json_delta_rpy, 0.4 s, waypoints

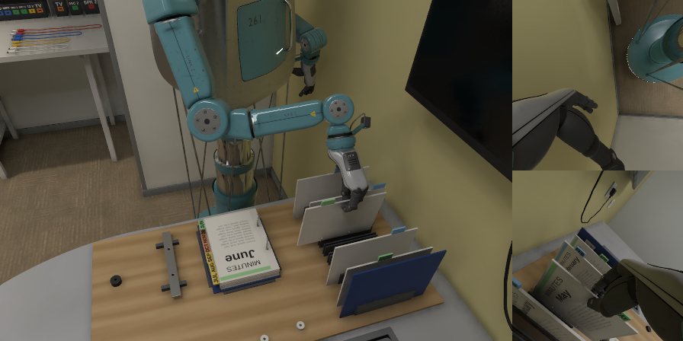R 501 -156 939, -3 2 -100, 83 -56 -4, 0, tips 15 39 124, 21 53 125, 4 54 125. L 15 319 887, -80 14 -59, -60 -29 74, 96, tips 15 12 123, 21 -106 124, 4 -106 125. Base. Camera 729 -795 1592, -47 59 -66, 77 63 2

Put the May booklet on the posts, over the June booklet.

{"right": {"position": {"x": -4.7, "y": 3.2, "z": 6.9}, "rotation": {"roll": -1.5, "pitch": -1.3, "yaw": 0.0}, "grip": 0.01, "thumb": {"thumb_x": 1.9, "thumb_y": 15.5, "thumb_z": -6.1}, "index": {"index_x": -0.9, "index_y": -10.7, "index_z": -4.3}, "middle": {"middle_x": 0.3, "middle_y": -3.5, "middle_z": -2.1}}, "left": {"position": {"x": -0.2, "y": 0.2, "z": -0.2}}}
